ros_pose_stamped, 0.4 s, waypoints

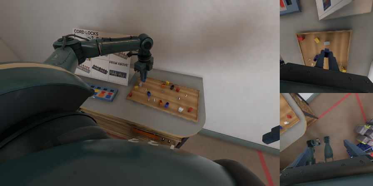R 343 -177 1032, 0 0 -100, 0 -100 0, 110. L 491 352 858, 0 -1 -100, 100 1 0, 14. Base. Head 40 48. Camera 90 50 1282, 52 43 -74, 64 -77 0
right_pose: {position: {x: 0.3434, y: -0.1766, z: 1.0317}, orientation: {x: -1.000, y: 0.000, z: 0.000, w: 0.000}}
right_gripper: {position: 0.1100}
left_pose: {position: {x: 0.4912, y: 0.3516, z: 0.8581}, orientation: {x: 0.703, y: 0.711, z: -0.002, w: 0.002}}
left_gripper: {position: 0.0144}
base: {forward: 0.0000, left: 0.0000, turn_left: 0.000}
head: {pan: 0.690, tilt: 0.837}

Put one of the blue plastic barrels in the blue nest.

right_pose: {position: {x: 0.3433, y: -0.1764, z: 1.0318}, orientation: {x: -1.000, y: 0.000, z: 0.000, w: 0.000}}
left_pose: {position: {x: 0.3971, y: 0.4601, z: 0.8581}, orientation: {x: 0.650, y: 0.760, z: -0.003, w: 0.001}}
left_gripper: {position: 0.0004}
